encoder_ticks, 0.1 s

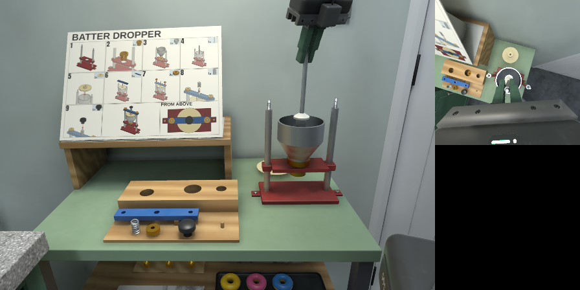R joints 49 19 95 0 45 0, 329 -405 341, 24 -27 -93, -75 -66 0, 9. Torso joints 516. Camera 246 261 392, 38 -85 -36, -92 -40 -4
2603,2261,3126,2052,2564,2044,9,516

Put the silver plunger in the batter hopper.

2603,2267,3133,2053,2550,2042,0,516
